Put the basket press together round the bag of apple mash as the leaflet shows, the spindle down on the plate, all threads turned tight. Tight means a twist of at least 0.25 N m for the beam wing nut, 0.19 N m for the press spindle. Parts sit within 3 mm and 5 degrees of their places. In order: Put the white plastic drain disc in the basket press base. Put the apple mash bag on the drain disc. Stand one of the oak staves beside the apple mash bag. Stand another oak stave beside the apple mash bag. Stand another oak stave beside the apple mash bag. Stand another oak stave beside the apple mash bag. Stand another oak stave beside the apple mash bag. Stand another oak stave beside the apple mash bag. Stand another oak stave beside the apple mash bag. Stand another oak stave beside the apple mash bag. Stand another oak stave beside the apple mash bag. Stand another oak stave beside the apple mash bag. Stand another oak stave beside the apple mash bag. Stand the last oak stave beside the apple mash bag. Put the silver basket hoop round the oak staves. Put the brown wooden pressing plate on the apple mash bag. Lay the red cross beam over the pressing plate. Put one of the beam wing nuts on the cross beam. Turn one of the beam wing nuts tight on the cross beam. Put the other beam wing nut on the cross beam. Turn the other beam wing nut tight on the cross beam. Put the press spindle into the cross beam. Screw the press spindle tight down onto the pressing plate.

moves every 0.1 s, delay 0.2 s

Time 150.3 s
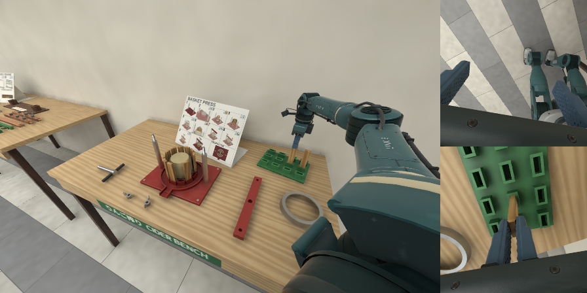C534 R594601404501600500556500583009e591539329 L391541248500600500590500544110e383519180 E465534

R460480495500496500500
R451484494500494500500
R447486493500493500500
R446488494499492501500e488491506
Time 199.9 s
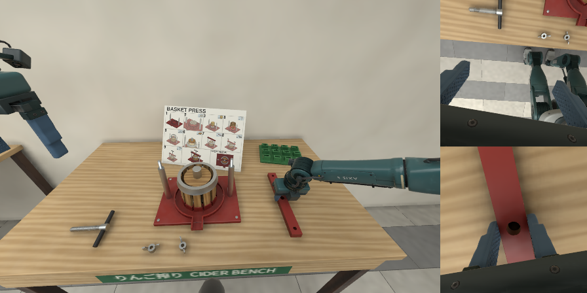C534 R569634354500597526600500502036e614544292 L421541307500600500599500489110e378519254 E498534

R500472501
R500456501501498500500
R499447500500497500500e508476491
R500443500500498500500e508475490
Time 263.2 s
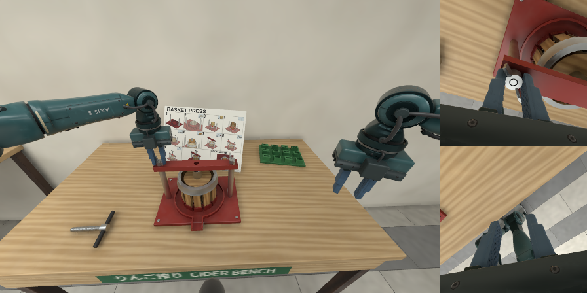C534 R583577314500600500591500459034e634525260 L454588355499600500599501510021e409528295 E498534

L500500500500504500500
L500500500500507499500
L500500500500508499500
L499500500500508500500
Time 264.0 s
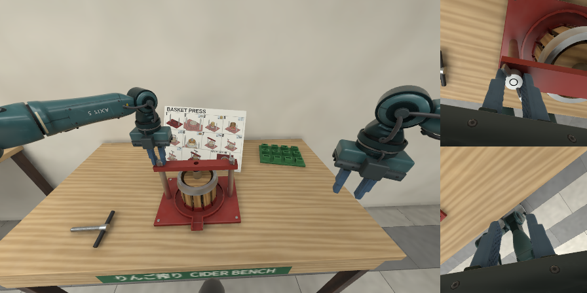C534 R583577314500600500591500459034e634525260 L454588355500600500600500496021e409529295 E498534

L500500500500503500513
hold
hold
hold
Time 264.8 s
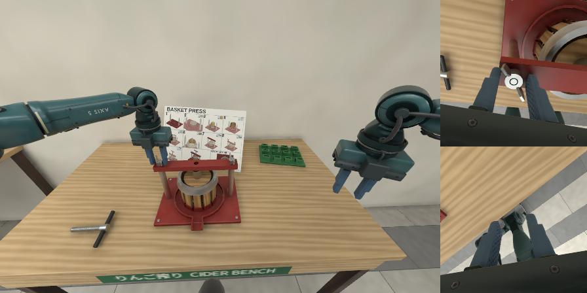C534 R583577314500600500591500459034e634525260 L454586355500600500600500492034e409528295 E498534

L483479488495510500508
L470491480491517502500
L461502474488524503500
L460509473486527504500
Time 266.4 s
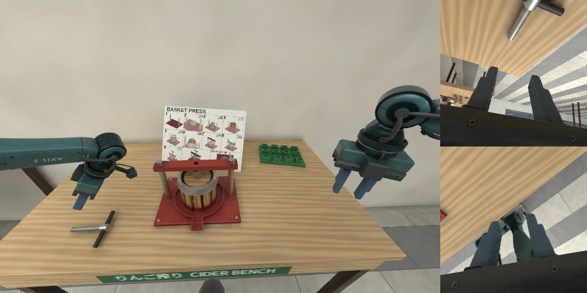C534 R583577314500600500591500459034e634525260 L399604324435576490515500401042e389531278 E498534

L494548497500505503500
L498538499500503501500e504522506
Re500502501 L499525500e503517503
L500512500501501500500
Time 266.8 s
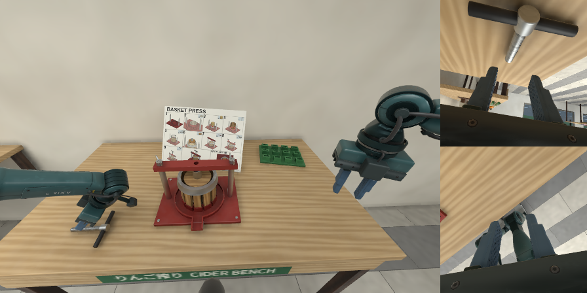C534 R583577314500600500591500459034e634525260 L396624322431572495506499400042e390540281 E498534

L500504500
L500501500500500500500
hold
hold
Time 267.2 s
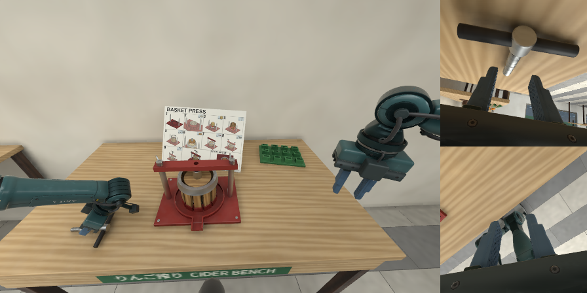C534 R583577314500600500591500459034e634526260 L396627322431572496505500400042e391543281 E498534

L501505502500502498500
L501511504500504497500e497510496
L500516503e498514497
Re500497499 L500518500500501499460e501513500
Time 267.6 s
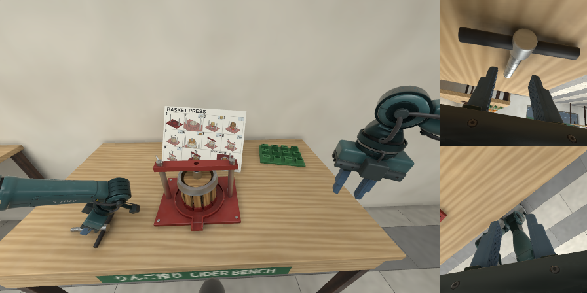C534 R583577314500600500591500459034e634525260 L396630323433574498502500400042e390544281 E498534

L501511500501500500460
L500504500501500500464
hold
hold
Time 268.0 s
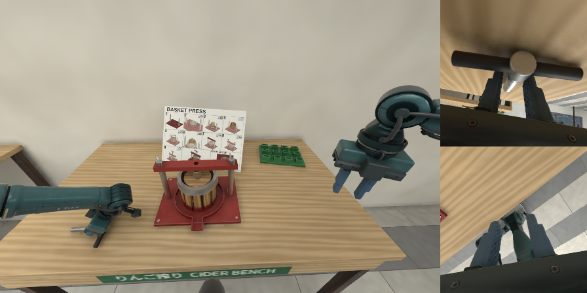C534 R583577314500600500591500459034e634525260 L396634323433574499502500400015e391548281 E498534

hold
L500498500
L501488500
L505476500500500499500
L518467501500497494500
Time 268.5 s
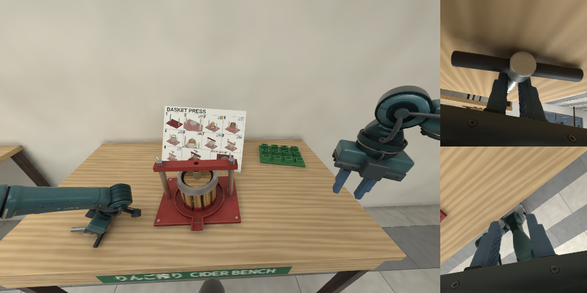C534 R583577314500600500591499459034e634525260 L396632323433574499502500400015e390547280 E498534

L533463502500494489500
L544462503501492484500
L549464503502490481500
L551465504504488478500
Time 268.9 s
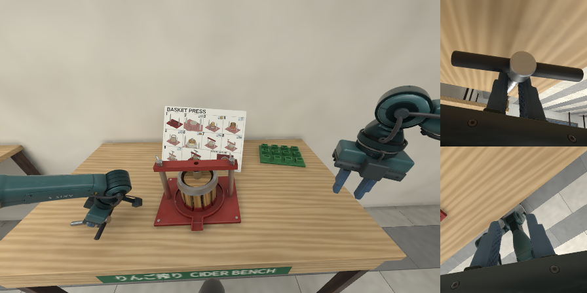C534 R583577314500600500591500459034e634525260 L408618324445583495509500400015e389541279 E498534

L552465506505487476500
L553464508506486474500
L553464511508486473500e498492497
L551463514510486473500e498490496
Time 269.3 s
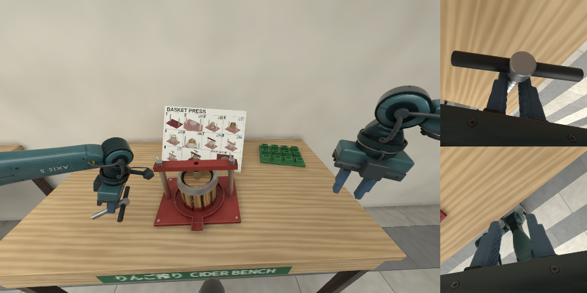C534 R583577314500600500591499459034e634525260 L427605326473596494525501403015e388537278 E498534

L550462517511485474500e498493496
L550461521513485475500
L548460525514486476500
L546460528514486476500
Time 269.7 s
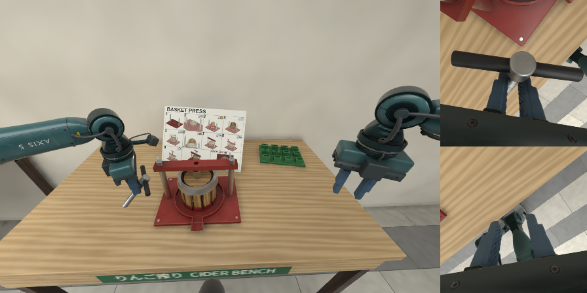C534 R583577314500600500591499459034e634525260 L449588332511599507545501411015e388533277 E498534

L545461530515487478500
L544462532516487481500
L543464532515488483500
L540473529513490485500
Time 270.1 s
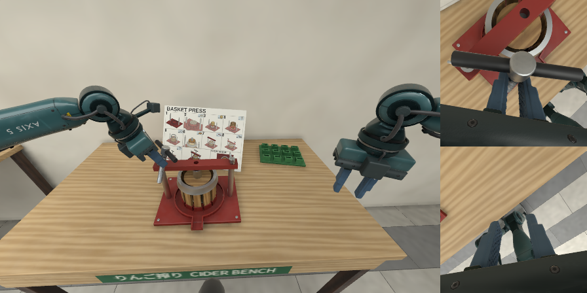C534 R583577314500600500591499459034e634525260 L471570345539585535564502423015e390532280 E498534

L533485525510493489500
L521502516506496494500e508502509
L509513507503498497500
L503512502
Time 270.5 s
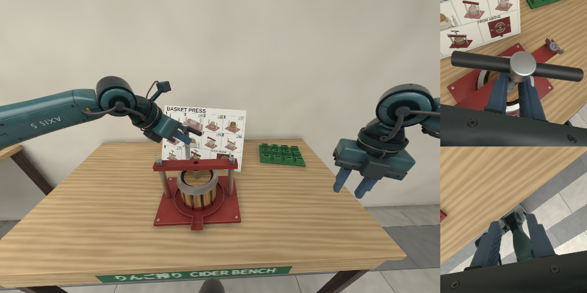C534 R583577314500600500591499459034e634524260 L484562355547572550572502430015e396532286 E498534

L500505501
hold
hold
L500500500
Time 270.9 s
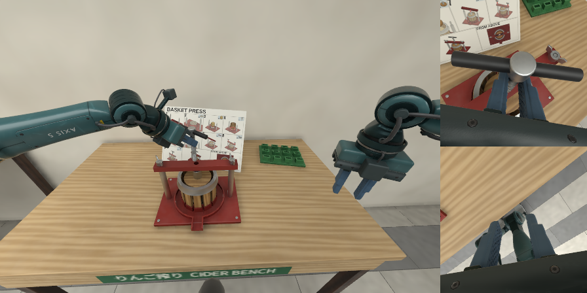C534 R583577314500600500591500459034e634525260 L485567356548571552572502431015e396534286 E498534

L501502500501500499500
L502503501
L501504501501500499500
L501504501
L501505500501500500500
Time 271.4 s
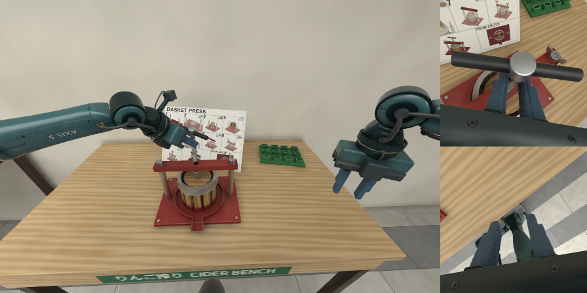C534 R583577314500600500591500459034e634525260 L486568356549570552572502431015e396535286 E498534

L500505500
L500505499
L500505500
L500505500
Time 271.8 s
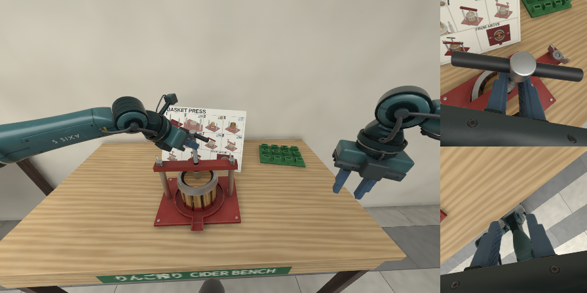C534 R583577314500600500591500459034e634525260 L486571356549569553572502431015e396537286 E498534

L500507500
L500500500
hold
hold
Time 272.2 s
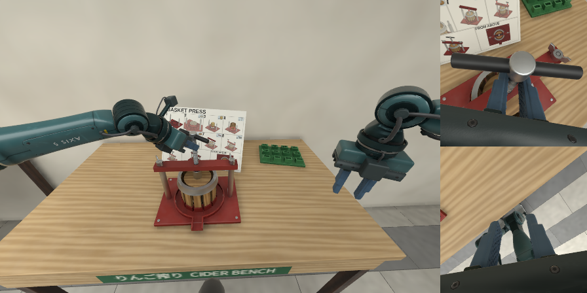C534 R583577314500600500591500459034e634525260 L486571356549569553572502431015e395537286 E498534

hold
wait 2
L500500500500508500500
L500500500500516500500
L500500500500520500500
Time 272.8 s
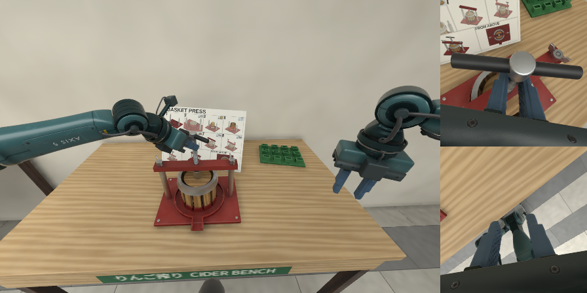C534 R583577314500600500591500459034e634525260 L486571356551569551569502428015e395537286 E498534

L500500500500520500500
L500500500500520500500
L500500500500520499500
L500500500501519499500
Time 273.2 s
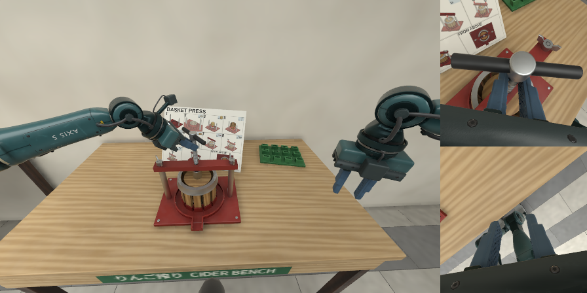C534 R583577314500600500591500459034e634525260 L486571356562570536548502412015e396541286 E498534

L500499500501519499500
L500499500501520499500
L500499499501520499500
L500499499500519499500
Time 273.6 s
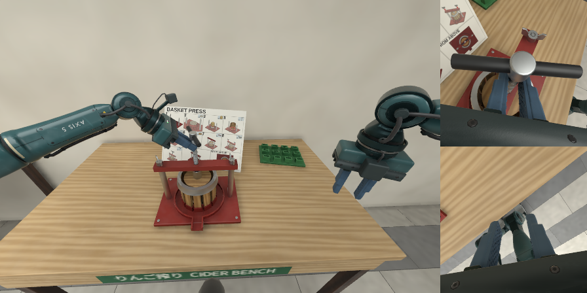C534 R583577314500600500591500459034e634525260 L486571356570569516520502402015e400545290 E498534

L500499499501519500500
L501499499501519500500
L501499499501518499500
L501497499500512499500
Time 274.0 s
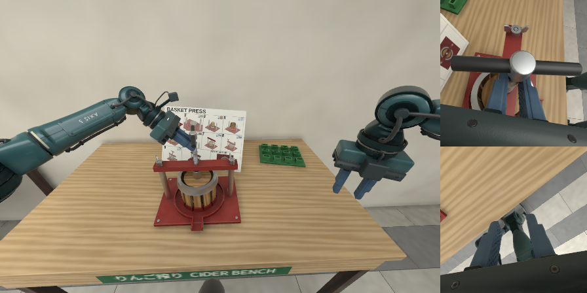C534 R583577314500600500591500459034e634525260 L486571356572569495491502400015e409546296 E498534

L500496500
hold
hold
L500499499
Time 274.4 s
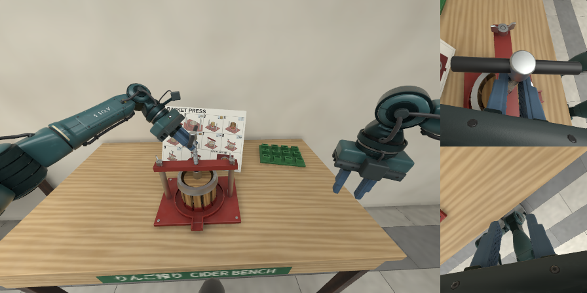C534 R583577314500600500591499459034e634525260 L486571356571569485477502403015e413546298 E498534

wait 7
L500499499500500500517
hold
L500500500
hold
hold
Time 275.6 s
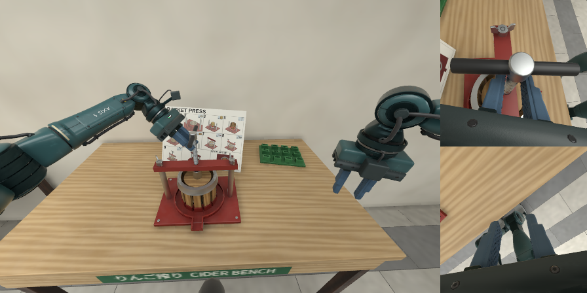C534 R583577314500600500591500459034e634525260 L486571356571569485478502403031e413545298 E498534

L497497500
L492491501
L487486503501500503500
L484484503502500508468
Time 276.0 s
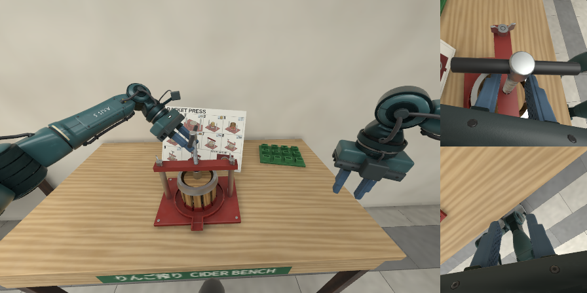C534 R583577314500600500591500459034e634525260 L485570356571569485478502403032e412545298 E498534

L485487503504500517500
L486491503506500527500
L491495505507500533500
L497497509507500535500
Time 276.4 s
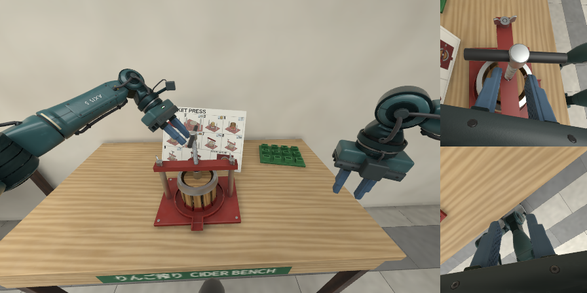C534 R583577314500600500591499459034e634525260 L478564358552585489477502403032e414535299 E498534

L504499513506500533500
L512500516506500528500
L523500513504499519500
L535500508
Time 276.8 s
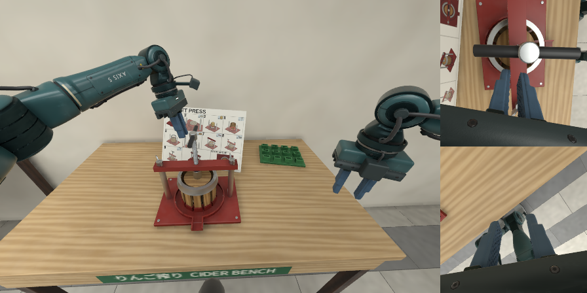C534 R583577314500600500591499459034e634525260 L478563362512599497477500403002e432523303 E498534

L538501495501498501500
L535501478501498500500
L519501466
L500500460500498500500
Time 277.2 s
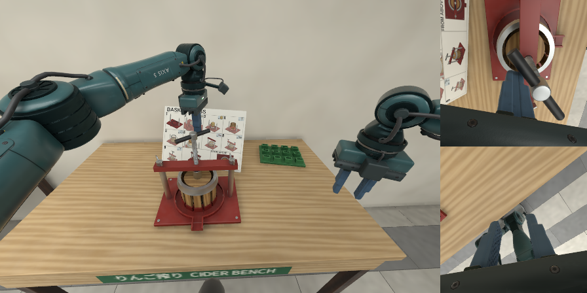C534 R583577314500600500591499459034e634525260 L491563362500600501480500402000e444522304 E498534

L481500466
L466501479499498499500
L461501497499498499500
L463502516499498500500
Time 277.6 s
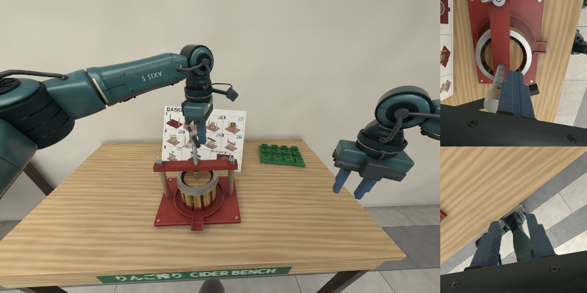C534 R583577314500600500591500459034e634525260 L487564347500600501482501402000e428521301 E498534

L476502531499498500500
L494502539499498500500
L514501536
L530501527500498500500
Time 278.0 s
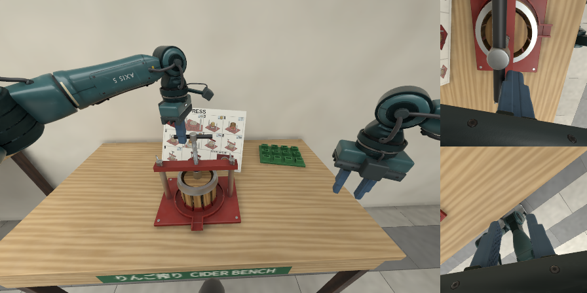C534 R583577314500600500591500459034e634525260 L477564356501600500485500401000e429523302 E498534

L538501509501498500500
L540501490501498501500
L530501474
L514500463501498500500e474494496
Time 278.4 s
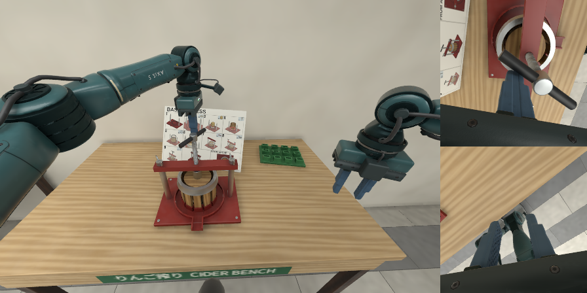C534 R583577314500600500591499459034e634525260 L489564364500600500488500401000e445523305 E498534

L492500462e460493494
L475500468500498500500
L464501485499498500500
L460501503499498500500
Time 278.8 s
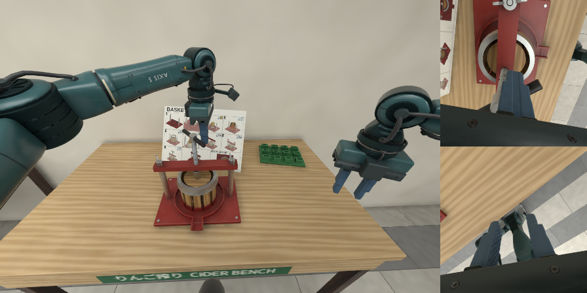C534 R583577314500600500591500459034e634525260 L490565348500600501491501400000e430521302 E498534

L467501521499498500500
L481501535499498500500
L501502539499498500500
L518502536500498500500
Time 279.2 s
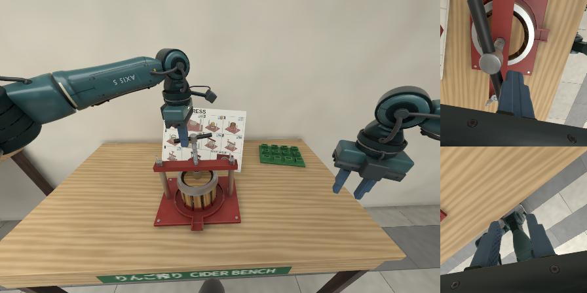C534 R583577314500600500591500459034e634525260 L477565355500600500493500400000e426523301 E498534

L533501521501498500500
L541501503501498500500
L538501485501498500500
L526500469
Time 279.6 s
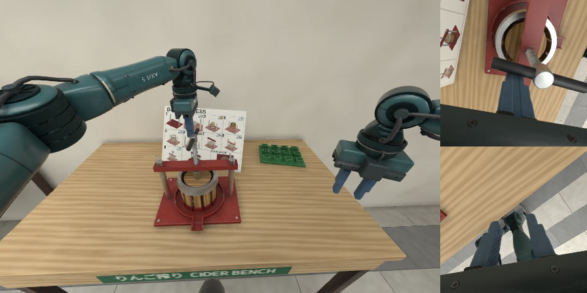C534 R583577314500600500591499459034e634525260 L486566365500600500496500400000e444523305 E498534

L506499462501498500500
L488500462
L472500473500498500500
L461501489499498500500
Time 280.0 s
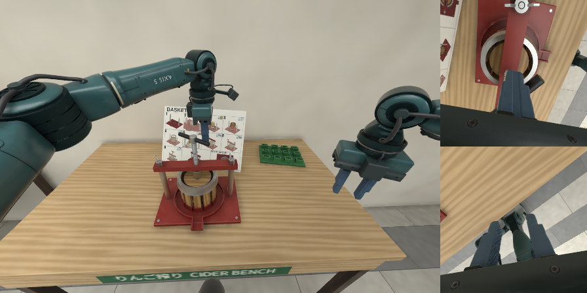C534 R583578314500600500591500459034e634525260 L492566350500600501499501400000e433522303 E498534

L462501509499498500500
L470501527499498500500
L487501537499498500500
L506502539500498500500
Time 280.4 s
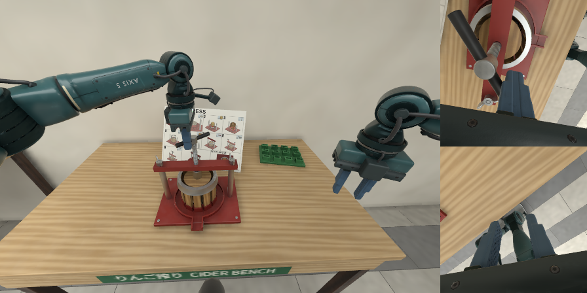C534 R583577314500600500591500459034e634525260 L478566353501600501502501400000e424523301 E498534

L524502530500498500500
L537502516500498501500
L540501498
L536501480501498500500
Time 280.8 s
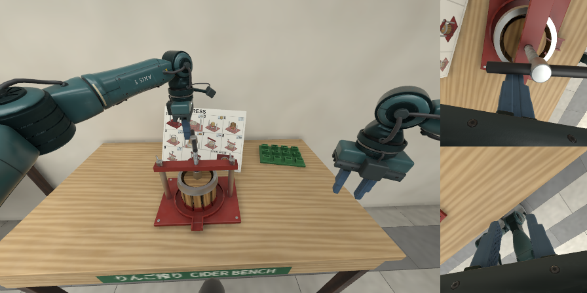C534 R583577314500600500591499459034e634525260 L483567364500600499505499400000e442524305 E498534

L519500467
L500500460501498500500
L482500465500498500500
L468500477499498500500e458497489
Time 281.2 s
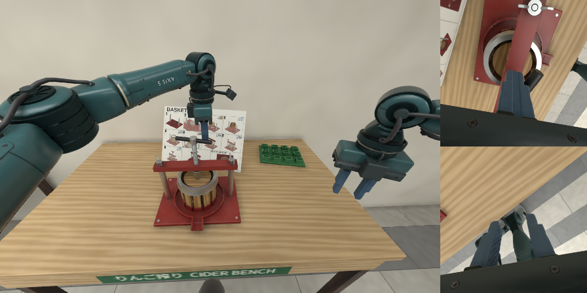C534 R583578314500600500591500459034e634525260 L494567355500600501507501400000e436523304 E498534

L462501497499498500500
L462501515499498500500
L475501530499498500500
L492501539500498500500
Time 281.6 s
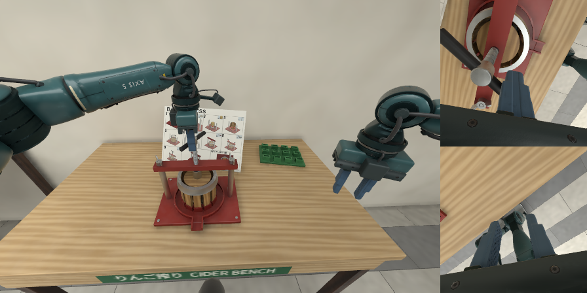C534 R583577314500600500591500459034e634525260 L481568349500600501510501401000e423523300 E498534

L512502537500498500500
L529502528500498500500
L538501510
L541501491501498501500
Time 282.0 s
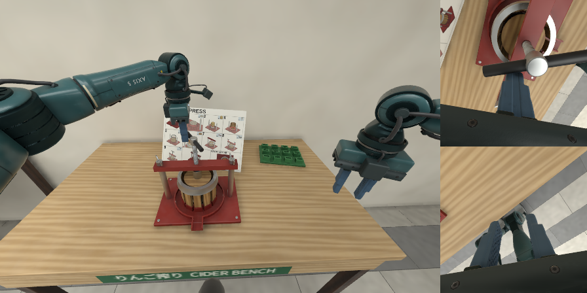C534 R583577314500600500591499459034e634525260 L482568364501600499514499401000e438524304 E498534

L530501475
L515500463501498500500
L495500462
L477500468500498500500
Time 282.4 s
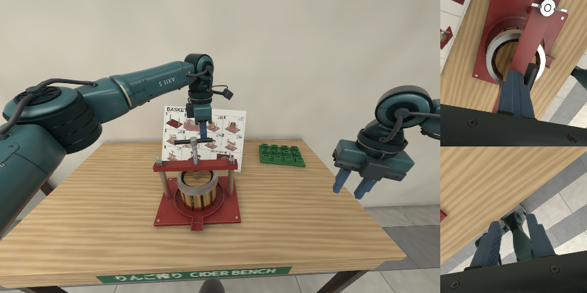C534 R583577314500600500591500459034e634525260 L494568358499600501516501401000e439524304 E498534

L464501483499498500500
L460501502499498500500
L469501509
L485501506
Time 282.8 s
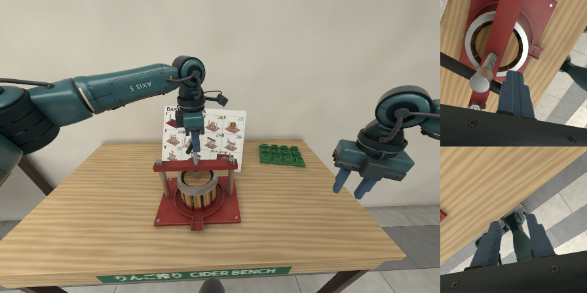C534 R583577314500600500591500459034e634525260 L484569347500600501518501402000e423524301 E498534

hold
L500500500
hold
L500493500
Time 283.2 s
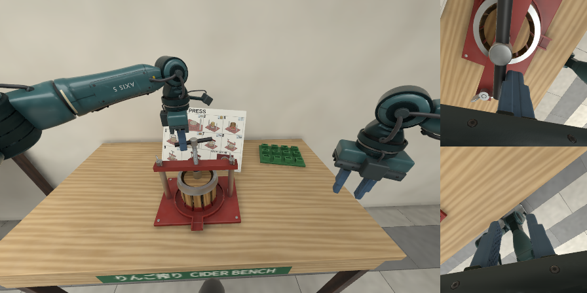C534 R583577314500600500591500459034e634525260 L478569350500600500519500402000e421524300 E498534

L501483500500500500540
L507481505500496500540
L514487513500490500540
L517496517500490500533
